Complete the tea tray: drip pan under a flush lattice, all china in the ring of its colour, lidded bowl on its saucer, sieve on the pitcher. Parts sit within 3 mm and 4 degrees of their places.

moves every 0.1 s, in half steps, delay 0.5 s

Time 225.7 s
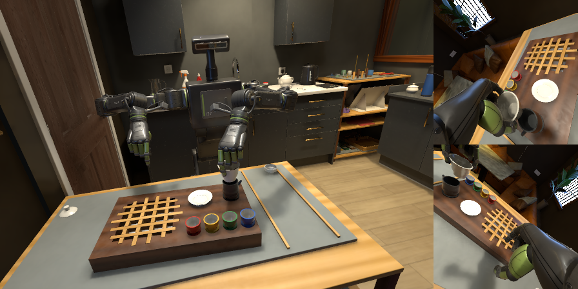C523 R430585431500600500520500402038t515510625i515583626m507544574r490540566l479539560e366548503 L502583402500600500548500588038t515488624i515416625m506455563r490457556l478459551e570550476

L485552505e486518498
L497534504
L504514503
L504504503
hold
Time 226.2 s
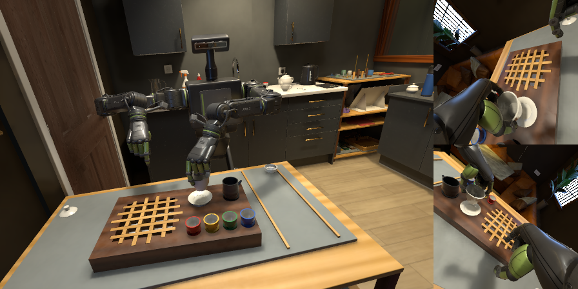C523 R430585431500600501520500402038t515510625i515583626m507544574r490540566l479539560e366548503 L480595405500600500561500579038t515488624i515416625m506455563r490457556l478459551e554551473

hold
hold
hold
hold
L504496503
hold
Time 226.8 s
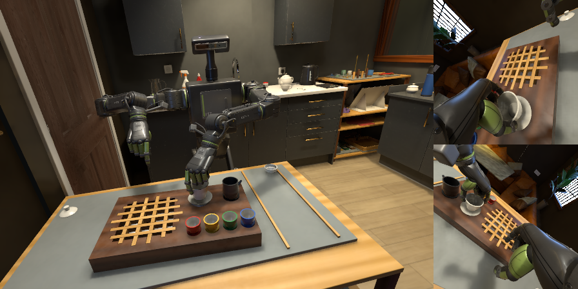C523 R430584431500600500520500402038t515510625i515583626m507544574r490540566l479539560e366548503 L478602405499600499562501579038t515488624i515416625m506455563r490457556l478459551e553554473

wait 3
L504500503
L504504503
L502508504
L502508504
L502506504
L501506502
L501508502
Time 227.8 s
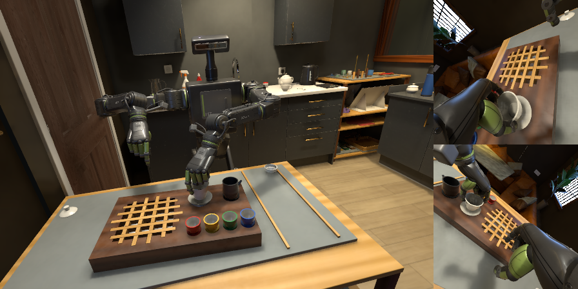C523 R430585431500600500520500402038t515510625i515583626m507544574r490540566l479539560e366549503 L479602405499600499562501579038t515488624i515416625m506455563r490457556l478459551e553554473

L502506504
L502496504
hold
L501498502
hold
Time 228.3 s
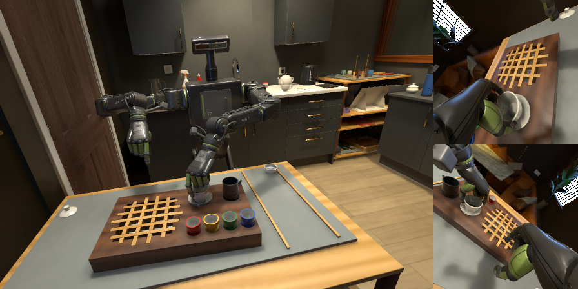C523 R430585431500600500520500402038t515510625i515583626m507544574r490540566l479539560e366549503 L479605405499600499562501579038t515488624i515416625m506455563r490457556l478459551e553556473

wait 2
R487498500500504500500t500502500i500498500 L502496504t501490499i501510500
R469498496500510500500t500507500i500492500 Lt500495500i500504500
R445502492500516500500t500504500i500495500m500500499r500500499l500500499 Lt500501500i500499500
R426506490500520500500t500503500i500496500m499500500r499500500l501500500 Lt500503500i500498500
R412510486498524501500t500503500i500495500 Lt500504500i500496500
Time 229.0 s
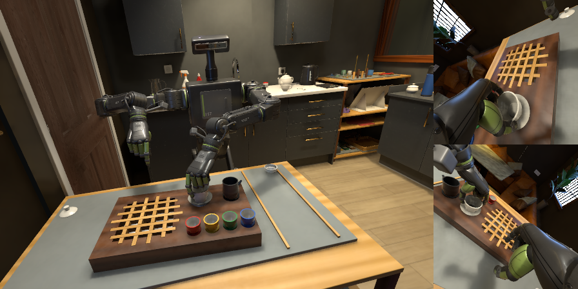C523 R430585431500600500520500402038t515510625i515583626m507544574r490540566l479539560e366549503 L479605405499600499562501579038t515488624i515416625m506455563r490457556l478459551e553556473

R407514484498526501500t500504500l500500501 Lt500513500i500488500m500501504r500501502l500501502
R405518485500526500500t500504500 Lt500513500i500488500m500502507r500502506l501502505
R404520483500528500500t500501500r501500500 Lt500509500i500493500m500502508r500501504l500501504
R404524483499528503500t500505499i500494499m501500499r501500499l501500499 Li500499500m500500506r501503504
R407528484499526503500t500502500i500499500m501500500r501500500l501500500 L503494501t501500500i500501500m500500504r500502504l500500502
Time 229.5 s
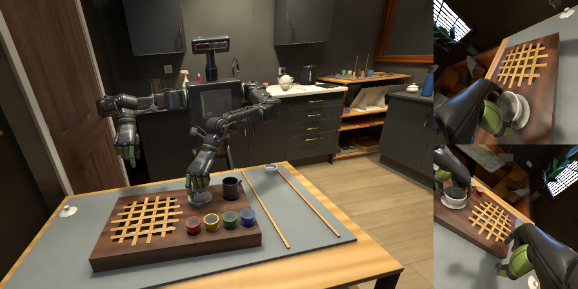C523 R416586429501600501507501400030t515515625i515577626m506544574r490540566l479539559e364550509 L479605405499600499562501579041t514491624i515414625m506455563r490457556l478459551e553556473

R408530486498526501500t500504499i500496499r500500499l500500499 L504482503i500501500
R408532486498526501500t500500501i500502500m500500501r499500500l500499500 L504468503m500500502r500500502
R411536487499526503500l500499500 L512450505500498500500r500500502l501500502
R412538486501526502500t500499500l500500501 L525438510500496500500
R416542484500524500500 L551442517500492500500r500499501
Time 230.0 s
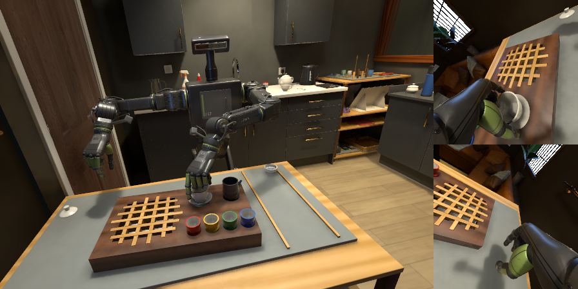C523 R392592424501600500484501401023t515520624i515572625m506543574r490540566l479539560e363552517 L479605405499600499562501579059t514504625i515402625m506457571r490459561l478460555e553556473

R417548486498522501500 L577452524500488500500r500499501l500500501e573466512
R430550490498520501500 L590464528500484500500
R445548492498516501500 L596474530502484499500
R466540495499510503500 L598482529502484499500
R486530498499506503500 L596486530502484499500
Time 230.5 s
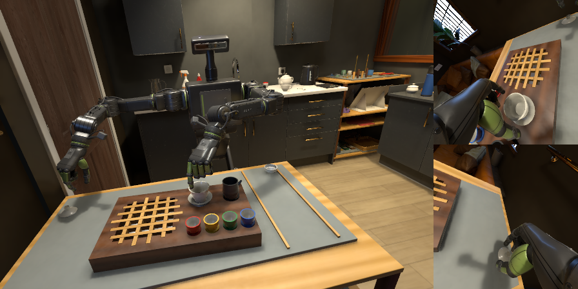C523 R366602419501600500460501408021t515521625i515572625m507543575r490540566l479539560e362552517 L481595406499600499560501580058t515503625i515403625m506457574r490461565l479461558e556551474

R496514502 L597488532502484499500
L596490530500484500500e574492544
L588494527500484500500e561490541
L577496524502486499500
L556498519502492499500
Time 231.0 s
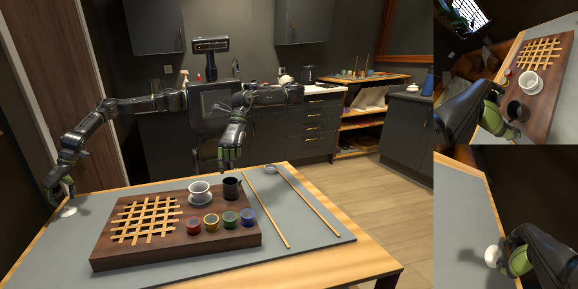C523 R348616415501600500445501416021t515521624i515572625m507543575r490540566l478539560e364553512 L505586413500600499548501588058t515503625i515403625m506457574r490460566l478461559e579545480

L535498511502494499500
L519500506
L506498504
hold
hold
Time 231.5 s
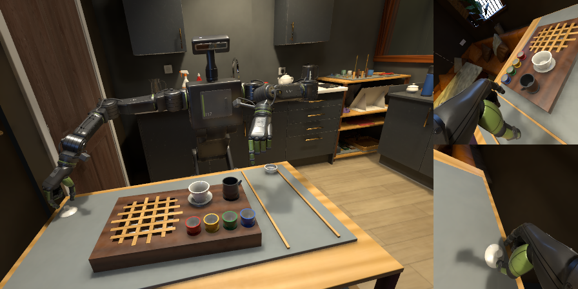C523 R348618415500600500444500417021t515521624i515572625m507543575r490540566l478539560e364553511 L531585421500600500534500594058t515503625i515403625m506457574r490460566l478461559e598544491

hold
R501496502
R501504502t500505500i499496500
R502516499
R502524499499500498500i500496500
R503522501t500504500i500495500
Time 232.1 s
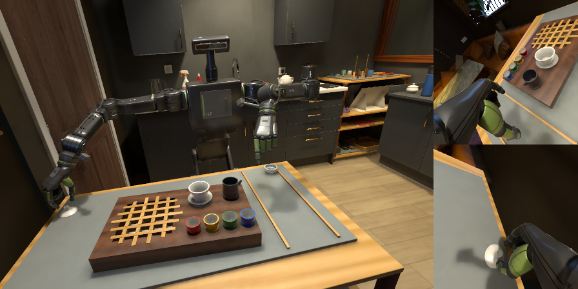C523 R348618415500600500444500417021t515521624i515572625m507543575r490540566l478539560e364553511 L534585422501600501532499595058t515503625i515403625m506457574r490460566l478461559e601544494

R502514504500500500500
R502504504t500503500i500496500
Rt500503500i501495500
Rt500503500
Rt500504500i500495500
Rt500504500i500495500
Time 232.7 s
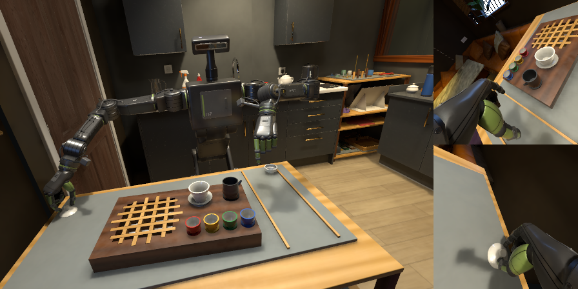C523 R348623415501600499444500417014t515527624i515568625m507543575r490540566l478539560e364553510 L534585422501600501532499595058t515503625i515403625m506457574r490460566l478461559e601544494

Rt500502499i500497499m500500499l501500499
Rt500506498i501493497m500500497r500500498l501500497
Rt501508498i502492497r501500497
Rt501509498i501492498m500500497l501500497
R501488502m500500497r500500497l501500497
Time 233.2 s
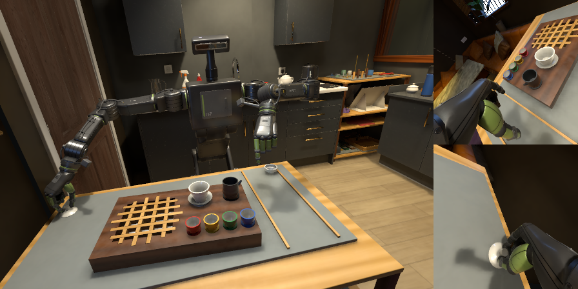C523 R348624415501600500445500417007t515531624i516562626m507543575r490540566l478539560e364554509 L534585422501600501532499595058t515503625i515403625m506457574r490460566l478461559e601544494

R503474501m500500497r500500497
R518458500500498500500m500500497r500500497l500500498
R544444498500496500500m500500497r500500497l500500498
R568440497500494500500
R585446495500490500500m500500497r500501497l500501498
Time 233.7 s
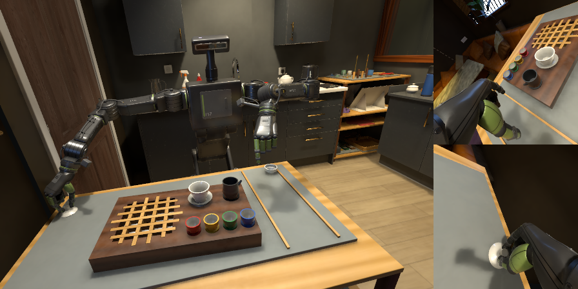C523 R348624415501600500444500417005t515532624i516560625m507544572r490540563l479539557e364554509 L534585422501600501532499595058t515503625i515403625m506457574r490460566l478461559e601544494

R595454492500490500500
R599460492500490500500m500500497
R599466492500490500500r499501499l500501499
R599468492500490500500
R602470493502490499500m500501499r499501499l500501499
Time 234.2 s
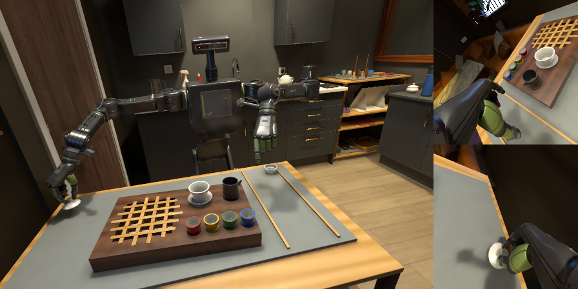C523 R356613414501600500447500415005t515532624i516560626m507544567r491540559l479539553e364552511 L534585422501600501532499595058t515503625i515403625m506457574r490460566l478461559e601544494

R602472493502490499500
R602474493500490500500
R600476494500490500500r500502499e520490452 Le497500499
R602476493499488498500
R604476492499488498500
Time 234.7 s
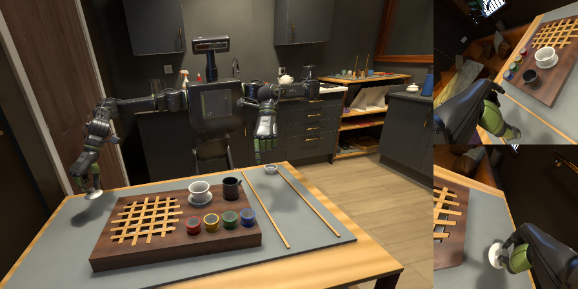C523 R383603412500600499455500411005t515532624i516560626m507544564r490541557l478541552e365552506 L534585422501600501532499595058t515503625i515403625m506457574r490460566l478461559e601544494

R605482494500490500500
R605484494500490500500
R602484493500490500500
R604484492500490500500
R604486492500490500500e555488441
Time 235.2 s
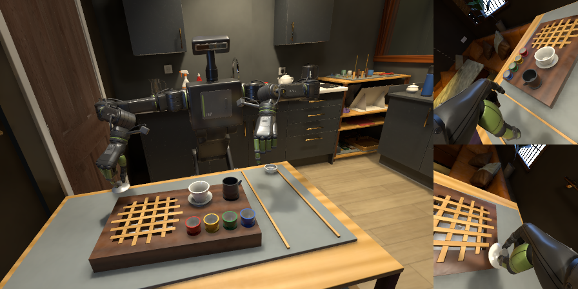C523 R411596410501600500464500407006t515532624i516560626m507545563r490543556l478541551e371551494 L534585422501600501532499595058t515503625i515403625m506457574r490460566l478461559e601544494

R605488494500490500500e562486442
R605490494500488500500e568492443
R602496493500488500500e569496450
R597500493499490498500e571494455
R589506495499492498500e570500460
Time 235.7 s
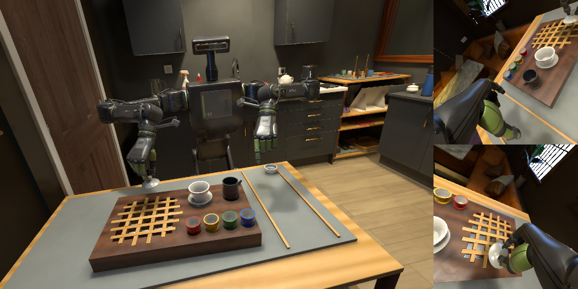C523 R439592408500600500474500404006t515532624i516560626m507545563r490543556l478541551e383549477 L534585422501600501532499595058t515503625i515403625m506457574r490460566l478461559e601544494

R570506496500494500500
R542514499500496500500
R519516502
R505506502
hold
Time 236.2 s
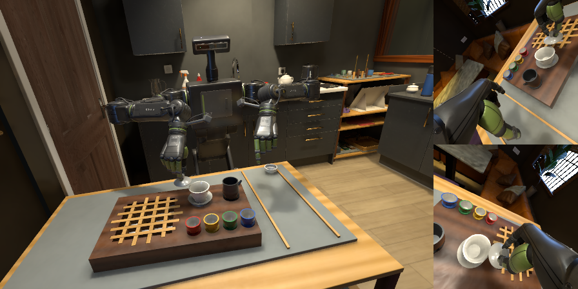C523 R468591405500600500484500401006t515532624i516560626m507545563r490543556l478541551e401547462 L534585422501600501532499595058t515503625i515403625m506457574r490460566l478461559e601544494

hold
hold
R501500502
R501502502498498501500
R500504500
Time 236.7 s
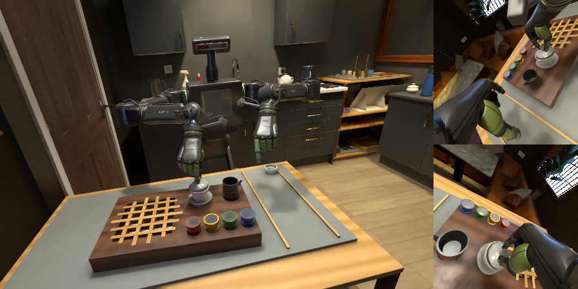C523 R479594405500600500487500401006t515532624i516560626m507545563r490543556l478541551e410548458 L534585422501600501532499595058t515503625i515403625m506457574r490460566l478461559e601544494

R500506500498500501500
R499510503
R500510504
R501508502
hold
hold
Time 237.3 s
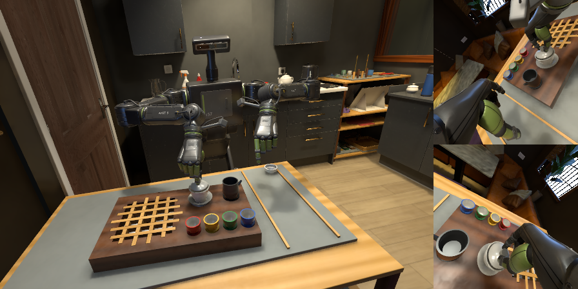C523 R479595404500600499488499401006t515532624i516560626m507545563r490543556l478541551e410549458 L534585422501600501532499595058t515503625i515403625m506457574r490460566l478461559e601544494

Rt500507498 L508500516498510501500t500498500i500502500
R499498503t500503499i501497499 L515502535498522501500t500497501i500503501
Rt500499500i500501500 L527510558500536500500t500493501i500508501m500500498r500500498l501500499
Rt500498500i499503500 L535520574501548502500t500499500i500501500m499500500r500500499l501500500
Rt500496500i499504500 L540530583501554502500t500496500i500504500m500500499
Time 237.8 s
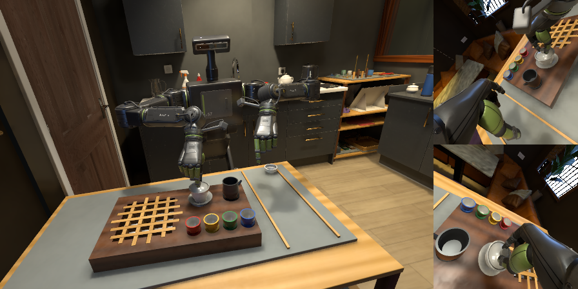C523 R479597404500600499487499401006t515532624i516560625m507545563r490543556l478541551e410550458 L534584422501600500532499595058t515503625i515403625m506457574r490460566l478461559e601544494

R501496502t500492500i499509500m500500502r500499502l500499502 L541540589500558500500t500493500i500506500m500500497r500500497l500500498
R498484501t500494500m500500504r500498506l501498505 L541548589500558500500t500502500i500499500m500500501r500500501l500500501
R499472503t500497500i500505500m500499504r500499504l500499504 L538554584500556500500t500498500i500502500m500500501r500500501l500501500
R496464515500492500500m499499507r500497504 L534560581500554500500t500504499i500495499m500500502r500500502l500500502
R494460532500482500500m499500504r500498504l500500502 L532568578503550501500l500500501
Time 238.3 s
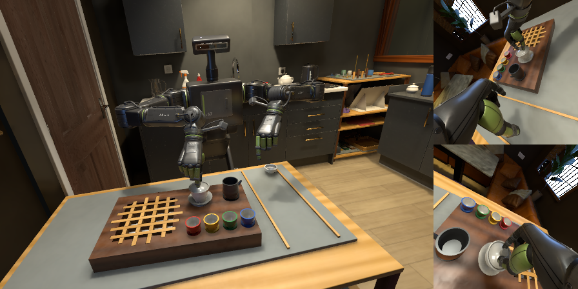C523 R479597405500600499487499401009t515530624i515562626m507545563r490543556l478541551e410550458 L541588436500600500560500580051t515499625i515408626m506457574r490460565l479460559e610548504

R488462556500468500500m500500502 L528570564503542501500
R484470575502456499500i500499500m500500502 L521566550500534500500e506518526
R482476585502450499500m500500502r500500502l501500502 L511552530499520498500e501512511
R482484588500448500500m500500502 L505536513499510498500e498510501
R484490580502452499500m500500502 L502518504e499504498
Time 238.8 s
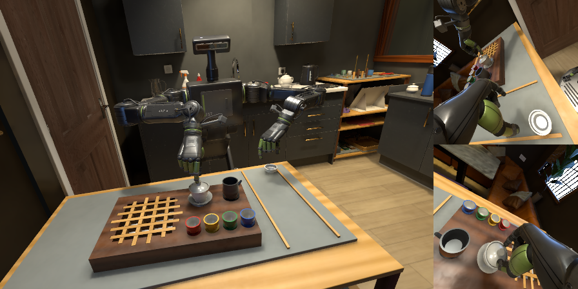C523 R479592407500600499492499400018t515524624i515570626m506544570r490540561l478540555e409548459 L551603459499600499592501539049t515497625i515410626m506457574r490460566l479461559e621557522

R487494567502460499500m500500502r500501501l500500501 L500504500
R491496549502470499500m500500502
R494498532502480499500
R497498517
hold
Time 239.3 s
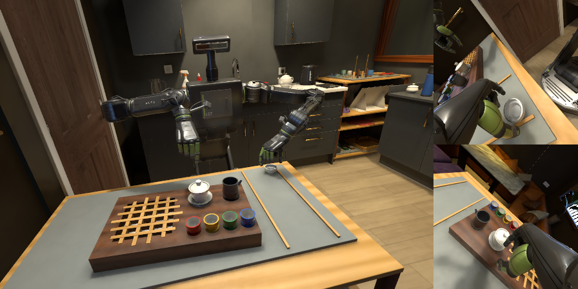C523 R474585428500600499534499406018t515524624i515570626m506544572r490539565l479540558e393546468 L555618468499600499598501518052t515499624i515407625m506457574r490460566l479461560e623562530

R501498502500500500500
L499498503
hold
hold
R498498501
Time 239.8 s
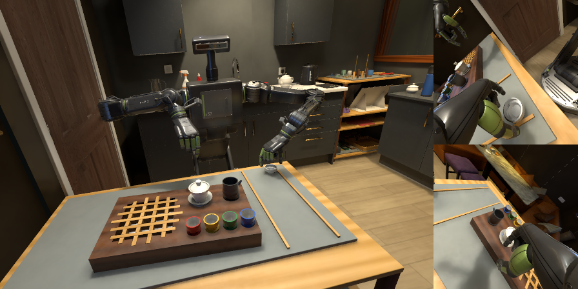C523 R473585437500600500552500415018t515524624i515570626m506543574r490540566l478540559e385547475 L555618468499600499598501518052t515499624i515407625m506457574r490460566l479461560e623562529

R496498500 L496500502
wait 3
L501508502t500495500i500505500
L503518501502498499500
L501522502t500495500i500505500
R501498502 L499518503t500495500i500505500
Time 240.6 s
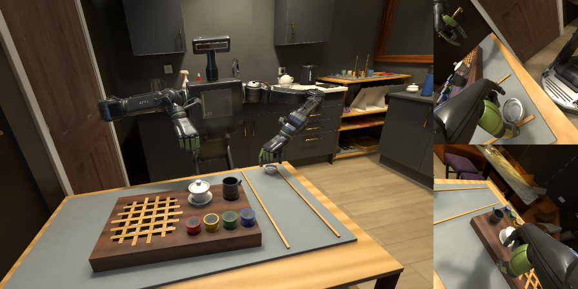C523 R472585437500600500552500415018t515524624i515570626m506543574r490540566l478540559e385547475 L555618468499600499598501518052t515499624i515407625m506457574r490460566l479461560e623562529

Lt500495500i500505500
L500500500t500496500i500505500
Lt500496500i500505500
Lt500496500i500505500
Li500505500
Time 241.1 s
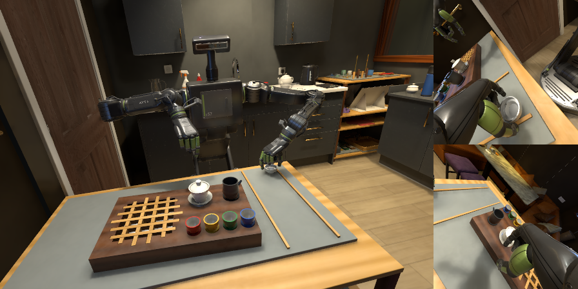C523 R472585437500600500552500415018t515524624i515570626m506543574r490540566l478540559e385547475 L555622468500600500598500519044t515494624i515413625m506457574r490460566l479461560e623563529

L499498503t500498500i500503500
Lt500493500i501507500m500500498r500500498l500500498
L501496502t500492499i501508499m500500497r500500497l501500497
L500484500t501490499i501509499m500500497
L496466497m500500497r500500497l501499497
L487448487500498500500m500500497r500500497
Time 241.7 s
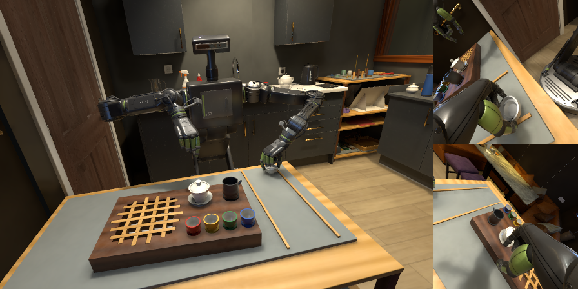C523 R472585437500600500552500415018t515524624i515570626m506543574r490540566l478540559e385547475 L555623468500600500598500519036t515489624i515420625m506457574r490460566l479461560e623564529

L473436473500494500500m500500497l500500498
L460434455500490500500m500500497r500500497l500500498
L451440444500486500500
L445446436500486500500m500500497r500499497l500499498e466480428
L442450433500486500500e460474426
L439454432498484501500
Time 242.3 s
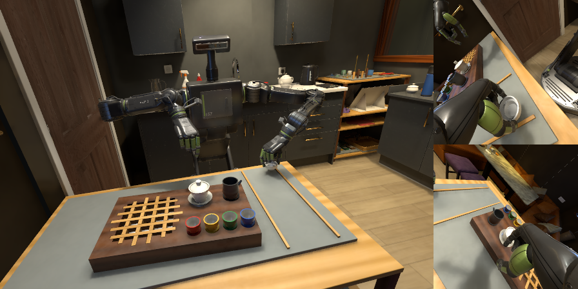C523 R473585437500600500552500415018t515524624i515570626m506543574r490540566l478540559e385547475 L554617466500600500598500520034t516488624i515420625m506457569r490460562l479460555e623562528

L439460432498484501500m500499498r500499499l500499498
L441464431500484500500
L440466430500484500500
L437472429498482501500m500499499r499499499
L437474429497482499500e432480445
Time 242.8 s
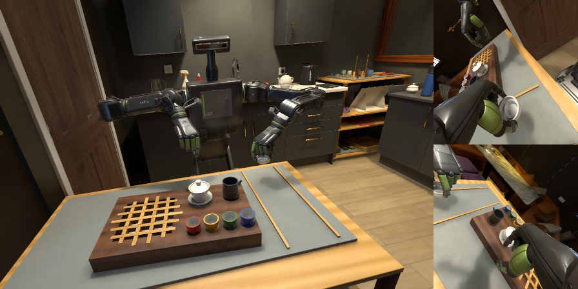C523 R472585437500600500552500415018t515524624i515570626m506543574r490540566l478540559e385547475 L541601450500600501595500531034t516488624i515420625m506456565r490459558l479459553e615557510

L439480428497484499500e427476449
L439486428498484501500
L444496434498484501500
L451504444498486501500
L470514463497492499500
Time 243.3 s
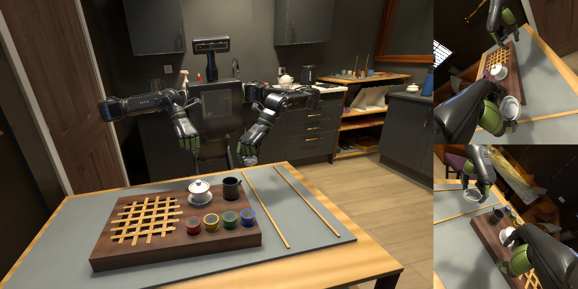C523 R472585437500600500552500415018t515524624i515570626m506543574r490540566l478540559e385547475 L524592430499600501589500546035t516488624i515420625m506455563r490458557l478458551e599552492

L487520482497496499500
L497512495
hold
L502498504
hold
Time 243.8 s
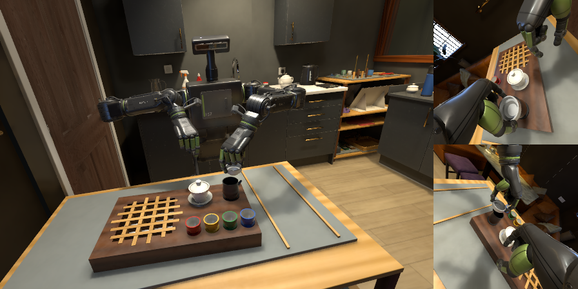C523 R472585437500600500552500415018t515524624i515570626m506543574r490540566l478540559e385547475 L509589412499600501582500558035t516488624i515420625m506455562r490458556l478458551e579549479

hold
hold
L504498503
hold
hold
